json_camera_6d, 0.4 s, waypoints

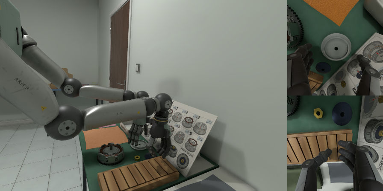R 62 256 648, -7 98 19, 88 -3 47, 17, tips 0 -18 145, 23 17 147, 0 17 146, -23 17 147. L -22 240 839, -6 98 20, 53 -14 84, 120, tips 0 70 145, 23 -68 147, 0 -68 147, -23 -68 147. Base. Camera 458, 7 -98 -19
{"right": {"position": [0.062, 0.256, 0.648], "rotation": [-0.465, -0.204, 0.861, 0.882, -0.027, 0.470], "gripper": 0.017, "thumb": [0.000, -0.018, 0.145], "index": [0.023, 0.017, 0.147], "middle": [0.000, 0.017, 0.146], "ring": [-0.023, 0.017, 0.147]}, "left": {"position": [-0.022, 0.240, 0.839], "rotation": [-0.849, -0.153, 0.506, 0.526, -0.140, 0.839], "gripper": 0.120, "thumb": [0.000, 0.070, 0.145], "index": [0.023, -0.068, 0.147], "middle": [0.000, -0.068, 0.147], "ring": [-0.023, -0.068, 0.147]}, "base": [0.000, 0.000, 0.000]}

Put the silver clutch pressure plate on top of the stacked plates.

{"right": {"position": [0.062, 0.256, 0.648], "rotation": [-0.465, -0.204, 0.861, 0.882, -0.027, 0.470], "gripper": 0.018, "thumb": [0.000, -0.019, 0.145], "index": [0.023, 0.017, 0.147], "middle": [0.000, 0.017, 0.146], "ring": [-0.023, 0.017, 0.147]}, "left": {"position": [-0.023, 0.269, 0.848], "rotation": [-0.849, -0.150, 0.507, 0.525, -0.132, 0.841], "gripper": 0.107, "thumb": [0.000, 0.062, 0.146], "index": [0.023, -0.060, 0.147], "middle": [0.000, -0.060, 0.147], "ring": [-0.023, -0.060, 0.147]}, "base": [0.000, 0.000, 0.000]}
